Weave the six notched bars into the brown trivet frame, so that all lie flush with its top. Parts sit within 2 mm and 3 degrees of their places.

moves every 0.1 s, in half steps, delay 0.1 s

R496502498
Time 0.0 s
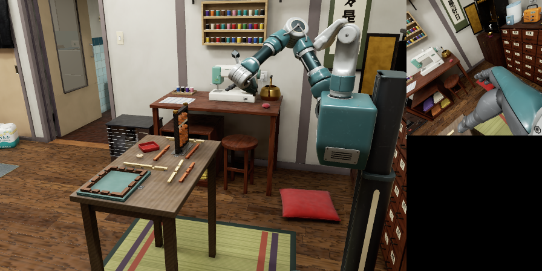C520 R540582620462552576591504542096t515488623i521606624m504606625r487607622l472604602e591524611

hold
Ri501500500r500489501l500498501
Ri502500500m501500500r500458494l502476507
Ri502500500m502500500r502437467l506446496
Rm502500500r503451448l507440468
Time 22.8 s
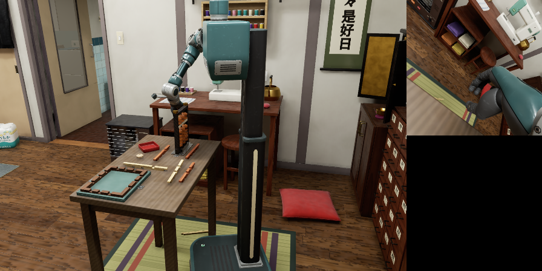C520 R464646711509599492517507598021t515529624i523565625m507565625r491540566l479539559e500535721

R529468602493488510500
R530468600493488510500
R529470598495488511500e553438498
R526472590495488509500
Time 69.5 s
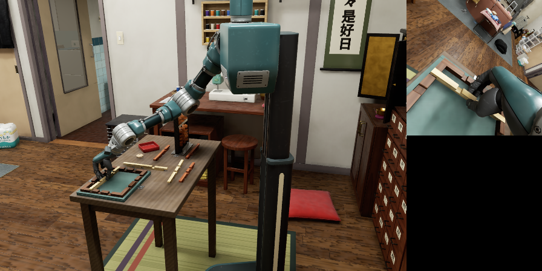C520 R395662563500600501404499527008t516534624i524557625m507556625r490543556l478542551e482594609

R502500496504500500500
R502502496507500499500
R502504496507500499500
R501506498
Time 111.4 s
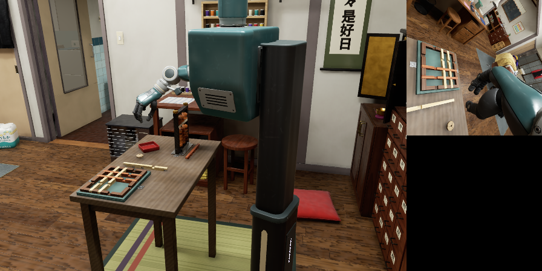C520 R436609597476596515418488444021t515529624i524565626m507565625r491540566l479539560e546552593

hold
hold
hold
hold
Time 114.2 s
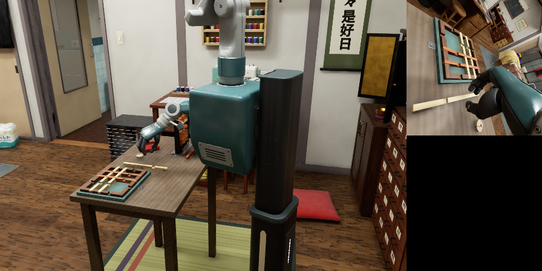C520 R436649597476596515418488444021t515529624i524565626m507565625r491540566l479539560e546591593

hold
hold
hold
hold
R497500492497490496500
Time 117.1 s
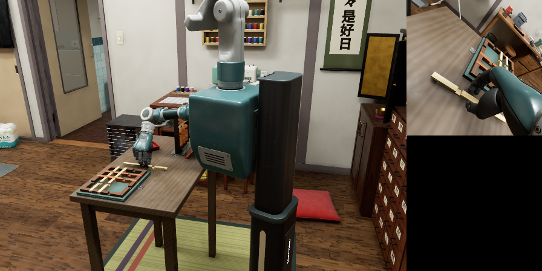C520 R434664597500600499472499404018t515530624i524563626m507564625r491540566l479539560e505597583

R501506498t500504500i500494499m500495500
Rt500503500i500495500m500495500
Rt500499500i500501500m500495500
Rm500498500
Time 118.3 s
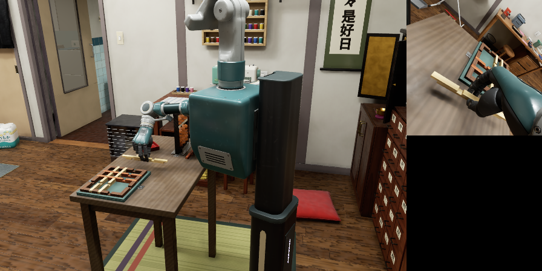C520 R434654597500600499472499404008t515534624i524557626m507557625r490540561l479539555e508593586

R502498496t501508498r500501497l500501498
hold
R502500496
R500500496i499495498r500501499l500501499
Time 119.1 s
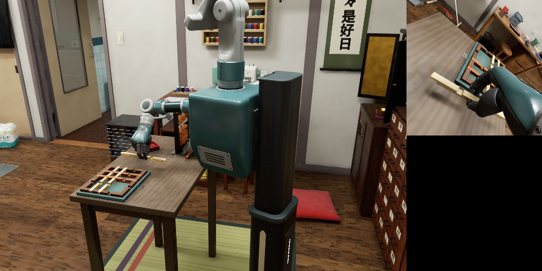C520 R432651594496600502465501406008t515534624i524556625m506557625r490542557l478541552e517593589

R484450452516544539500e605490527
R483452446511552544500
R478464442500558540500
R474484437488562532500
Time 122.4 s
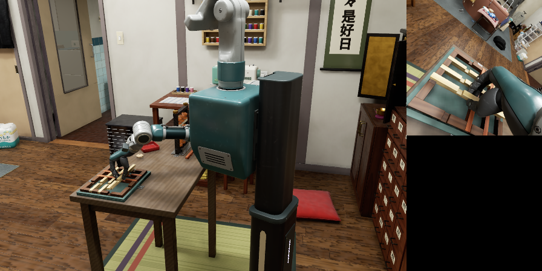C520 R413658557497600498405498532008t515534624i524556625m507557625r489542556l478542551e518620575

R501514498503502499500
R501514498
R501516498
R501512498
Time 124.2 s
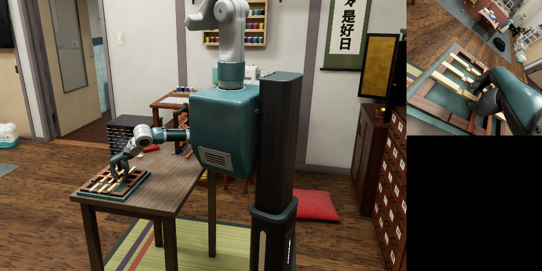C520 R413660557497600499404497528008t516533624i524556625m507557625r489542556l478542551e518620575

hold
hold
R501502498501502498500
R501502498501504498500
R501506498501504498500
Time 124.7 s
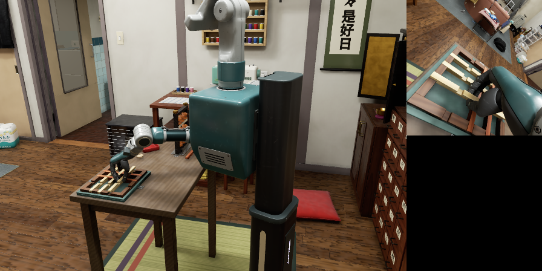C520 R414660557498600500404498529008t516533624i524556625m507557625r489542556l478542551e518620575

R502510496500504500500
R502510496
R501508498
hold
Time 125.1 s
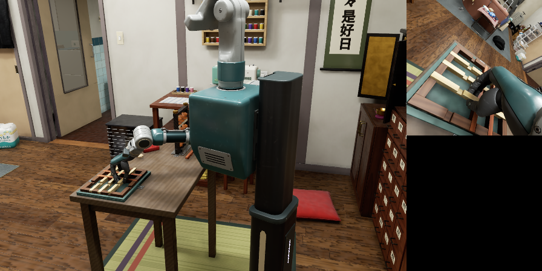C520 R414662557498600499405498531008t516534624i524556625m507557625r489542556l478542551e518621574

hold
hold
R500504496501500498500
R500506496
R499508497504500497500
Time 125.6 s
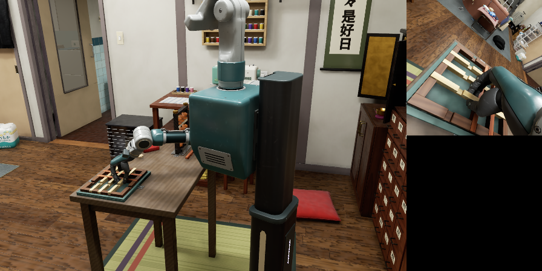C520 R414663557499600500405499531008t516534624i524556625m507557625r489542556l478542551e518621574

R499508497t500506498i499496499m500498499
Rt500502500i500499500m500499500
R502502496t500499500i500501500m500501500e497492505
Ri500502500m500502500
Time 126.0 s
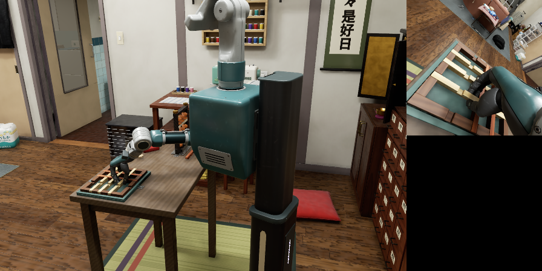C520 R414663557500600501405499531010t515532625i524557625m507558625r489542556l478542551e517621574

R501500498t500498500i500502500m500502500
Rt500498500i500503500m500503500
Rt500497500i500503500m500504500
Rt500499500i500504500r500498503l500500503
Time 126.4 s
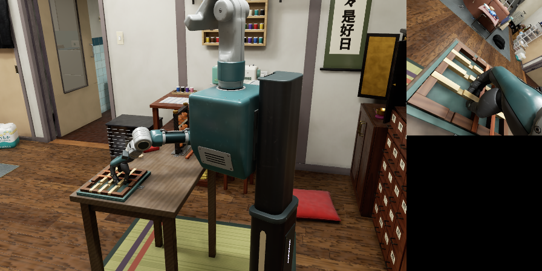C520 R414663557499600501405499531016t515530625i524560625m507561625r489542556l478542551e517620574

Rr500498506l501498505
R499496497r501499505l500499503
R499488497l500500502
R503474499502500501500r500500502l500500502
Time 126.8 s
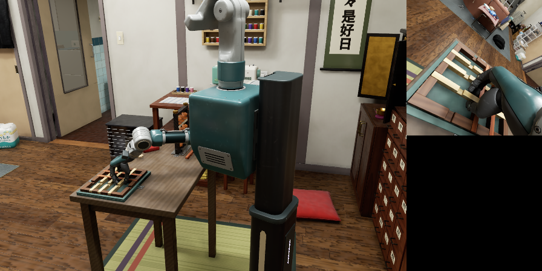C520 R414662557499600501405499531018t515530625i524563625m507563625r490541562l478541555e517620574

R509460505503500504500i500501500m500501500r500499503
R528446516505500512500t500496500i500504500m500505500r500500502
R546438528509500522500i500504500r500500502l500500502
R569438542517500533500t500497500r500500502
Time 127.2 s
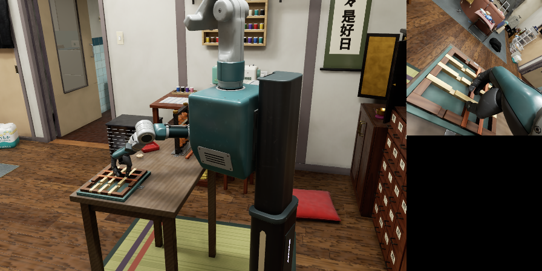C520 R418652560491599505405490531024t515527625i524566625m507567625r490540564l478540557e524618579

R582440551524500541500l501499502
R593448556524500537500
R598460559521500524500
R601476565514500507500e625424523
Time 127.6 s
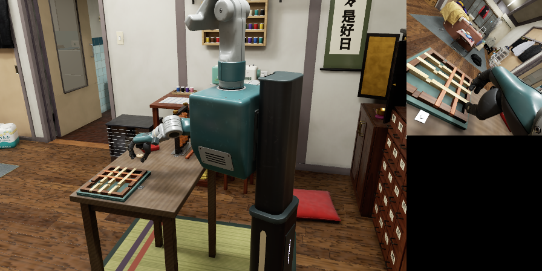C520 R436640573467592520411463528026t515526625i524567625m507568625r490540566l479539559e552612584

R602492568507500495500e611406521
R601504574499502484500e595396517
R599512575492502476500
R595516578484502469500
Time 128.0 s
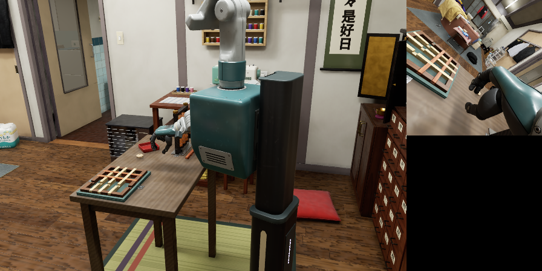C520 R457640588476595521408471528026t515526625i524567625m507568625r490540566l479539559e572592587

R591518580478500469500
R589518586476500472500
R587520589477500479500
R578520589483500489500
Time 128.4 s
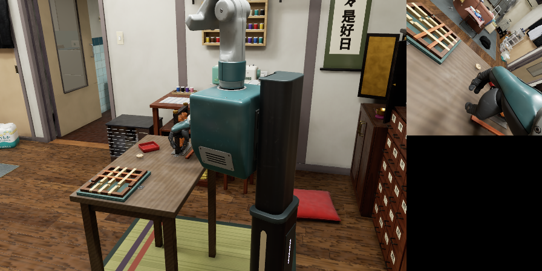C520 R476644605495600506405494530026t515526625i524567625m507568625r490540566l479539559e581578586

R570522587491500500500
R555524582498500508500
R542524576503500515500
R530524574505500516500
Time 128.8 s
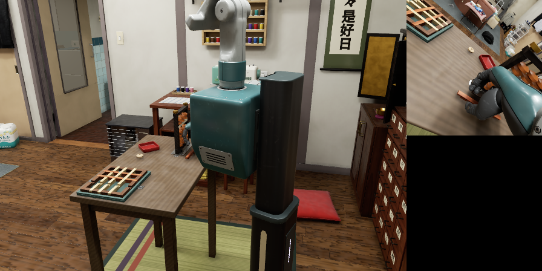C520 R487649623491600502405490530026t515526625i524567625m507568625r490540566l479539559e585573584

R523524574506500514500
R515524568505498512500
R508524558504498509500
R503524542
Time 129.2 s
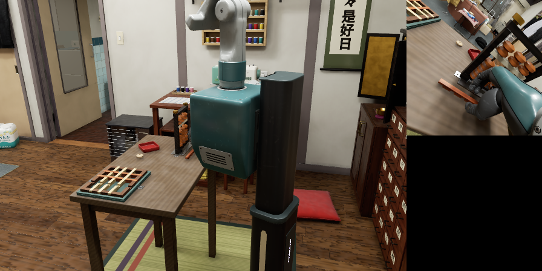C520 R491654638482598505406481529026t515526625i524567625m507568625r490540566l479539559e582578585

R499522524
R499516511
R498510504
hold
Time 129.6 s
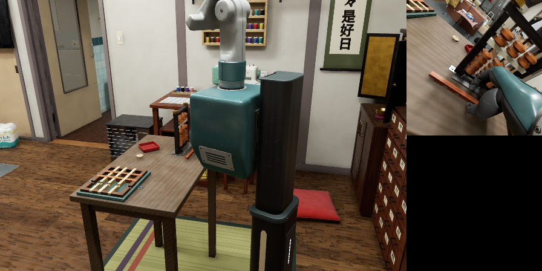C520 R490657642481598505406480529026t515526625i524567625m507568625r490540566l479539559e580582586

R499502497
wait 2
R496506500502502501500
R493514501501502503500
R488518501
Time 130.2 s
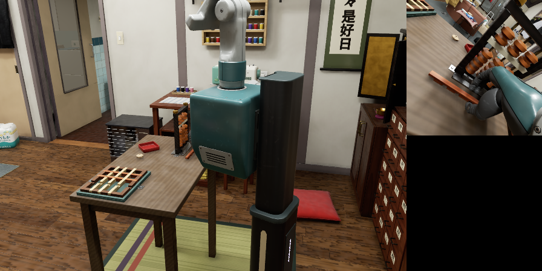C520 R490658643481598506407480530026t515526625i524567625m507568625r490540566l479539559e579584586

R487518503
R488518501
R494518499
R498516499501500498500
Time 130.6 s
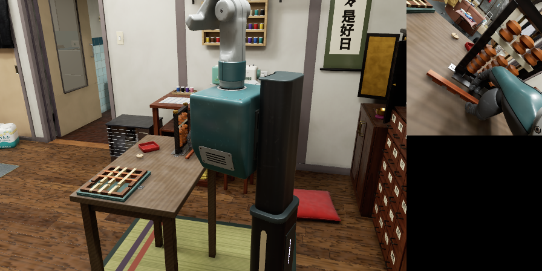C520 R487662643480598505407479530026t515526625i524567625m507568625r490540566l479539559e577588586

R501514498499500497500
R500510496498500490500
R500506496495500484500t500504500i500498500m499497500
R500504496493500478500t500506500i500495500m499495500
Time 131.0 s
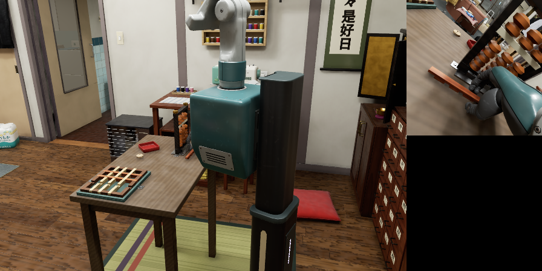C520 R488665643485599505406484530026t515527625i524567625m507568625r490540566l479539559e575588587

R501502498493500478500m500495500
R501500498495500484500t500505500i500495500m500495500
R501498498498500490500t500505500i500495500m500495500
Rt500505500i500495500m500495500
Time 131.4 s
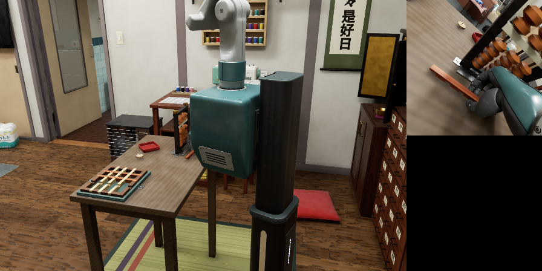C520 R488665643498600500405498530013t515533625i524561625m506561625r490540566l479539559e571588588

R499498497501500498500t500505500i500495500m500495500
R499500497t500503499i499499499m500499499
Rt501507497i499497498m500498498r500500499l500500499
Rt501511496i499496498m500497498r500500497l500500497
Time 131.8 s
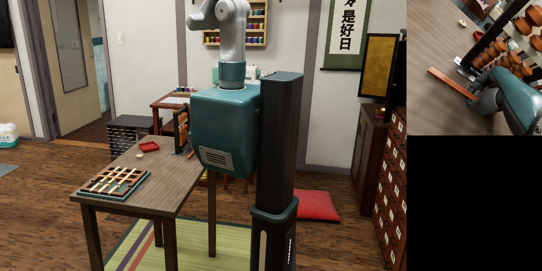C520 R488665643499600500405499530009t515534625i524559626m506559625r490540566l479539559e571588589

Rt501510497l501500497
R502492496t501509498r500500497
R505484496t501508498r500500497l501501498
R511466492r500500497l500500498
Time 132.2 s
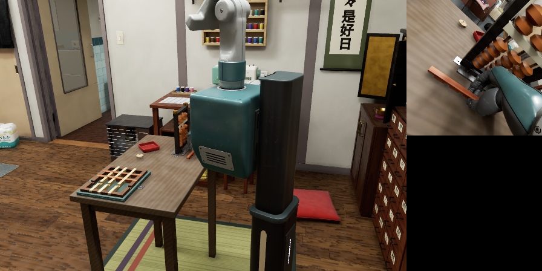C520 R488664643499600500405499530008t515536624i524559625m507559625r490540562l479539556e572587589

R519452489
R521450490500500500500r500500497l500500498
R517462493
R507480495
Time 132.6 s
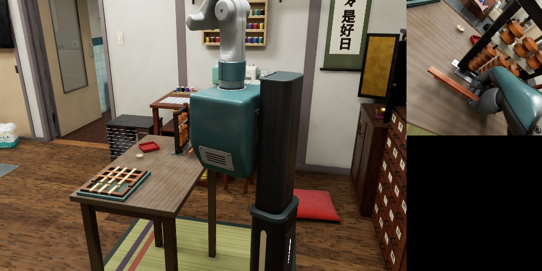C520 R492656642499600500405499530008t515536625i524559625m507559625r491540559l479540554e577581588

Rm499496498r500501498l500501498
hold
R501500498
R502498496r499501499l500501499
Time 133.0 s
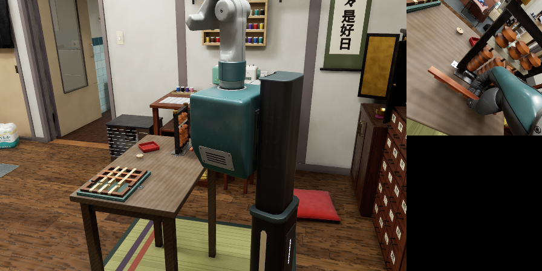C520 R492654642499600500405499530008t515536625i524559625m506559625r491540557l479541552e577581587

R507484490500502500500
R511466483502506501500
R511438465507510504500r500502500
R506420445512514506500
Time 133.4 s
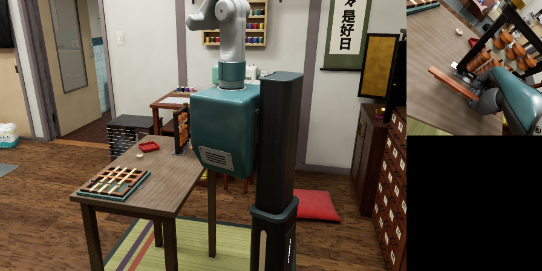C520 R494649640499600501406498533008t515536625i524559625m506559625r490541556l478542551e582575586

R489426434518518509500
R472444432520518513500
R462460433521516515500
R457474435520516517500
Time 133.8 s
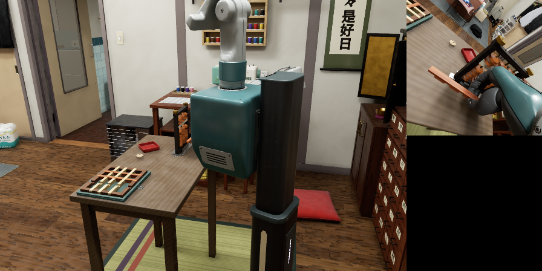C520 R491635628492599515411487543008t515536625i524559625m506559625r490543556l478542551e590565581

R450486434520518519500
R445494436517518520500
R431504429511522523500
R417516421502526526500
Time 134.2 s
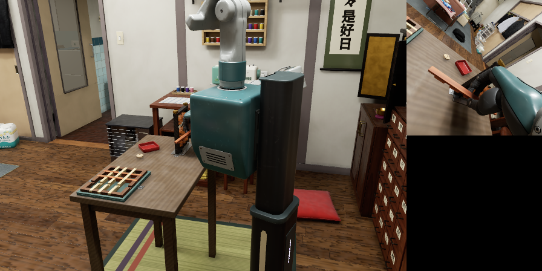C520 R480632616483594529419470551008t515536625i524559625m506559625r490543556l478542551e586570584

R407524414494530524500e417592534
R402524414488532523500e398602529
R400514415485534521500e382604520
R400510415481534520500e371604506
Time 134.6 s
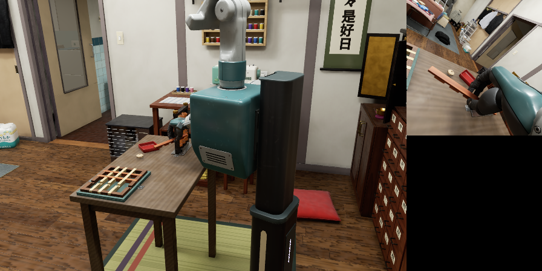C520 R460636598472592528438461568008t515536625i524559625m506559625r490543556l478542551e566592590

R401502418479534519500e362596493
R402502419479534519500e359586477
R402508423477534511500e354574466
R401516425474534502500e347560451
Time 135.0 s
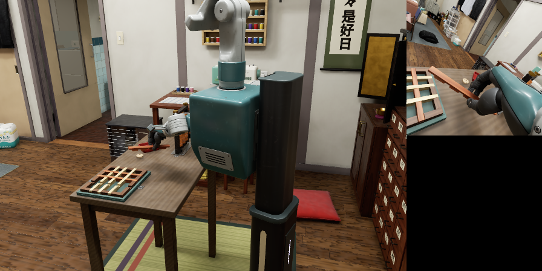C520 R440637582467592522462466586008t515536625i524559625m506559625r490543556l478542551e536610585

R400528427471536490500e341546437
R400538428470536480500e341530423
R404546428471540474500e342516410
R412550426474544471500e349504396
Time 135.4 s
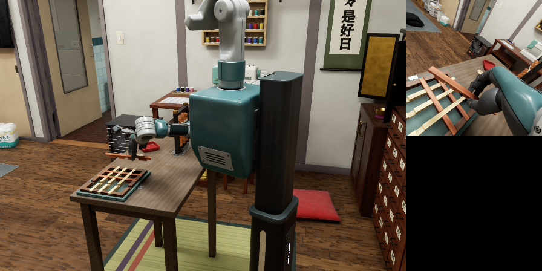C520 R420643567479597509484488598008t515536625i524559625m506559625r490543556l478542551e504617570

R430546426481548475500e368482403
R449538433488550480500e384438436
R474528455493542487500e420432468
R491518478498530495500e458458481
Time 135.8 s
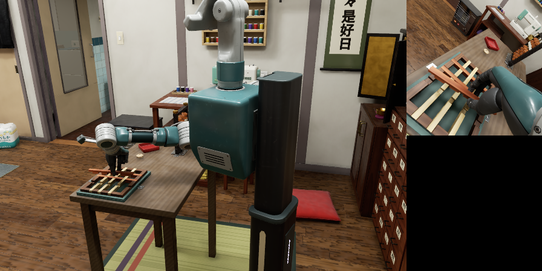C520 R407652552498600500517500598008t515536625i524559625m506559625r490543556l478542551e481609555

R501518489498514499500e484488487
R502518496
R502516501
R501512498
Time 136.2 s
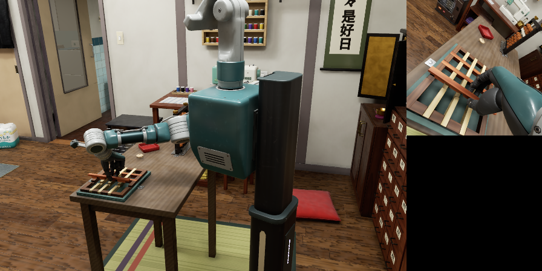C520 R407656550499600499527501596008t515536625i524559625m506559625r490543556l478542551e479608554

R499506497
hold
hold
R504504497
R504506497502500501500
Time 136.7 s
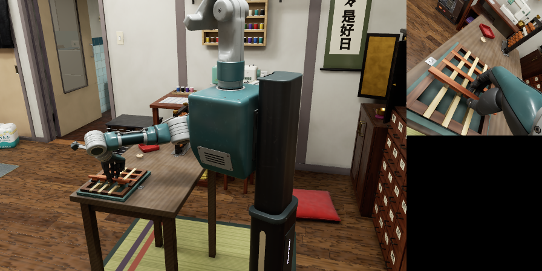C520 R407657550499600499526501596008t515536625i524559625m506559625r490543556l478542551e479608553

R504510497502498501500t500508497m500497499r500500499
R502514496
R504516497
R504514497
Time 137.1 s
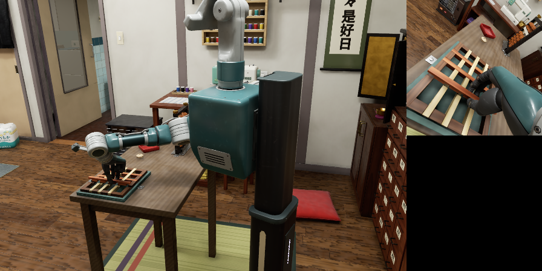C520 R407659550499600500526501597008t514536624i524559625m506559625r490543556l478542551e480610553

R501514498
R501514498
R501512498
R501508498
